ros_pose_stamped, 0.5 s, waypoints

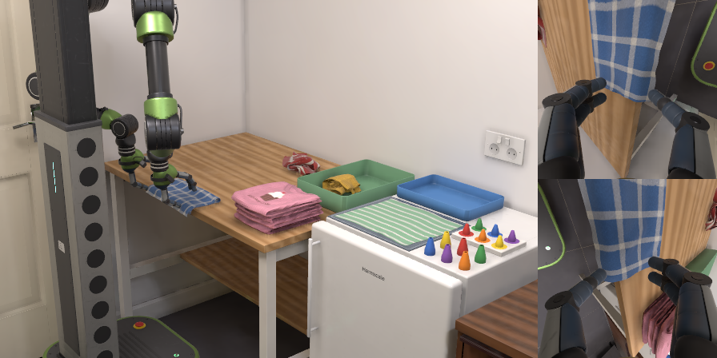R 232 -104 43, 65 -1 -76, 76 0 65, 58, tips 0 -38 145, 12 37 147, -12 37 147. L 231 119 44, 66 0 -75, -75 1 -66, 58, tips 0 38 145, 12 -37 147, -12 -37 146. Base. Camera -1058 -2208 956, 58 74 -33, 78 -62 0
right_pose: {position: {x: 0.2320, y: -0.1037, z: 0.0433}, orientation: {x: 0.665, y: 0.661, z: 0.245, w: 0.248}}
right_gripper: {position: 0.0577}
right_thumb: {thumb_x: 0.0000, thumb_y: -0.0382, thumb_z: 0.1454}
right_index: {index_x: 0.0115, index_y: 0.0365, index_z: 0.1467}
right_middle: {middle_x: -0.0115, middle_y: 0.0366, middle_z: 0.1466}
left_pose: {position: {x: 0.2312, y: 0.1194, z: 0.0438}, orientation: {x: -0.660, y: 0.664, z: -0.247, w: 0.249}}
left_gripper: {position: 0.0576}
left_thumb: {thumb_x: 0.0000, thumb_y: 0.0380, thumb_z: 0.1454}
left_index: {index_x: 0.0115, index_y: -0.0367, index_z: 0.1466}
left_middle: {middle_x: -0.0115, middle_y: -0.0368, middle_z: 0.1465}
base: {forward: 0.0000, left: 0.0000, turn_left: 0.000}

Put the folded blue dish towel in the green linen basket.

right_pose: {position: {x: 0.2469, y: -0.1016, z: -0.0010}, orientation: {x: 0.651, y: 0.651, z: 0.275, w: 0.276}}
right_gripper: {position: 0.0617}
right_thumb: {thumb_x: 0.0000, thumb_y: -0.0401, thumb_z: 0.1454}
right_index: {index_x: 0.0115, index_y: 0.0387, index_z: 0.1467}
right_middle: {middle_x: -0.0115, middle_y: 0.0388, middle_z: 0.1465}
left_pose: {position: {x: 0.2433, y: 0.1180, z: -0.0004}, orientation: {x: -0.650, y: 0.652, z: -0.278, w: 0.274}}
left_gripper: {position: 0.0615}
left_thumb: {thumb_x: 0.0000, thumb_y: 0.0397, thumb_z: 0.1454}
left_index: {index_x: 0.0115, index_y: -0.0388, index_z: 0.1466}
left_middle: {middle_x: -0.0115, middle_y: -0.0390, middle_z: 0.1464}
base: {forward: 0.0006, left: 0.0000, turn_left: 0.000}
